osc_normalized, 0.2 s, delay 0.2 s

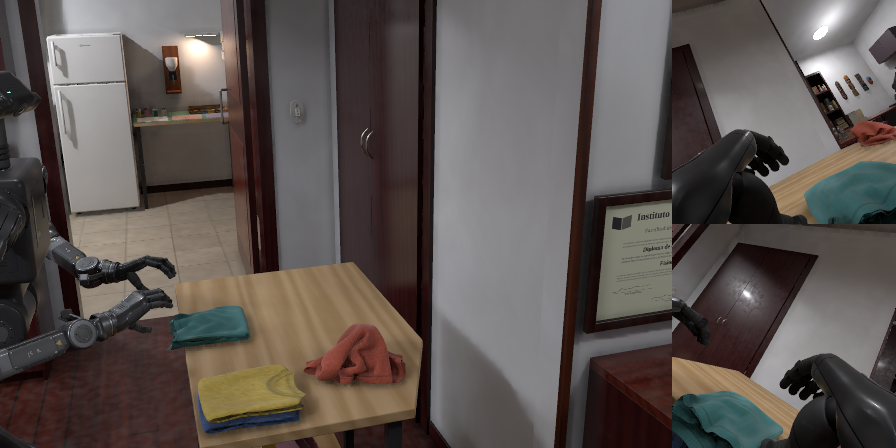R 322 -109 114, 60 51 -61, 56 26 78, 61, tips 15 9 124, 21 85 126, 4 85 125, -13 85 121, -27 87 109. L 344 122 102, 72 -39 -57, -59 8 -80, 60, tips 15 -9 125, 21 -84 126, 4 -85 125, -13 -85 122, -28 -87 109. Base. Camera 374 -1775 834, 23 93 -30, 97 -25 -3

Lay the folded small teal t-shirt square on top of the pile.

[-0.013, 0.056, -0.111, 0.079, -0.134, -0.113, -0.26, 0.000, 0.000, 0.000, 0.000, 0.000, 0.000, 0.000, 0.000, 0.000, 0.000, 0.000, 0.000, 0.000, 0.000, 0.000, -0.061, -0.071, -0.105, -0.037, -0.144, 0.041, -0.24, 0.000, 0.000, 0.000, 0.000, 0.000, 0.000, 0.000, 0.000, 0.000, 0.000, 0.000, 0.000, 0.000, 0.000, 0.000, 0.000, 0.000, 0.000]
